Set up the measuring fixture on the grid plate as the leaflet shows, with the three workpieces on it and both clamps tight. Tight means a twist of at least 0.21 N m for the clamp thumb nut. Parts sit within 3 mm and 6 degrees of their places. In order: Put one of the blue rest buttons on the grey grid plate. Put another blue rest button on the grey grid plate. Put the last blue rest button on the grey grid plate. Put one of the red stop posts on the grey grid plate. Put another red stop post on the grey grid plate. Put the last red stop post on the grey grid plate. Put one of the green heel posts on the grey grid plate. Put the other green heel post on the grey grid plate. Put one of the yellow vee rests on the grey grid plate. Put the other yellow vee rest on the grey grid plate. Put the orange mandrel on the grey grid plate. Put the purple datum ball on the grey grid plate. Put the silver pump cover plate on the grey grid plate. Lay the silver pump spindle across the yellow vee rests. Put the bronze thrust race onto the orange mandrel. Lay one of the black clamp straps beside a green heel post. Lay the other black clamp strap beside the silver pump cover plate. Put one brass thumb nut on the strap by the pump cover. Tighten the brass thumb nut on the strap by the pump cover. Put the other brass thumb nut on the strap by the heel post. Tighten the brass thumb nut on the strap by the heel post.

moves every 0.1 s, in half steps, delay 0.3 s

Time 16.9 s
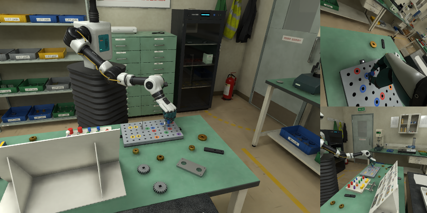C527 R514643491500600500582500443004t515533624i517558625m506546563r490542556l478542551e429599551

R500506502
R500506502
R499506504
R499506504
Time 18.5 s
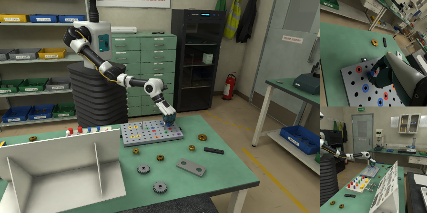C527 R513647491500600500582500443007t516531624i516560626m506546563r490543556l478542551e428599551

R452426497500510500500t499494500i499508500m500500506r500497505l501498505
R423432490500510500500m500500506r500499506
R399448487500510500500m500500506l500500502
R391464486500510500500r500501503l500500502
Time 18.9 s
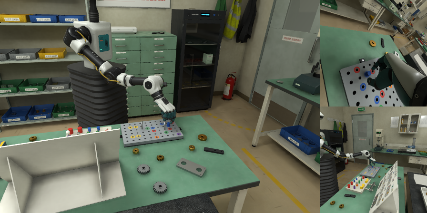C527 R511639491500600500580500440020t516522624i516571626m506544566r490541559l478539553e427602553

R385480487500510502500m500499503r500500502
R387492487502508502500r500500502l501500502
R383498484502508502500r500500502
R383504484500510502500l500500502
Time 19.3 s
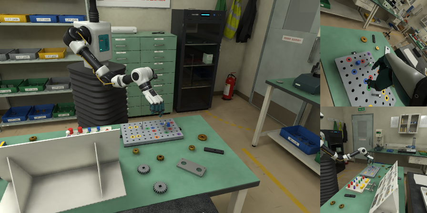C527 R491630488501600500575499434022t515521624i516572626m506544573r490540564l478539557e416612554

R383508484500510502500
R385512487500510502500l500500501
R389514485500510500500
R389518485502510500500
